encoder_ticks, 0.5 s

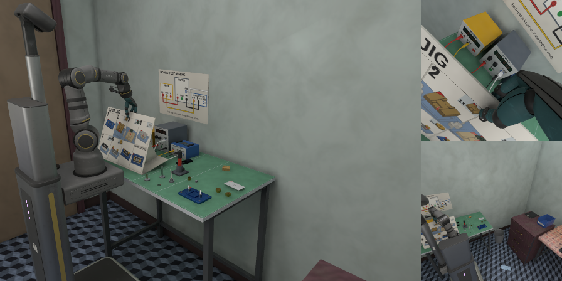R joints 31 -12 52 109 3 60 19, 385 154 260, -30 -1 -95, 95 2 -30, 0, tips 13 32 104, 19 41 105, 3 42 105. Torso joints 517. Base. Camera -544 -1276 649, 71 63 -30, 67 -74 2
2405,1911,2635,3286,2083,2732,2260,0,13,32,104,19,41,105,3,42,105,517,0,0,2048

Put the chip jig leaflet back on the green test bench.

2424,2011,2684,3234,2001,2747,2314,0,16,54,94,16,27,98,4,34,101,517,0,0,2048
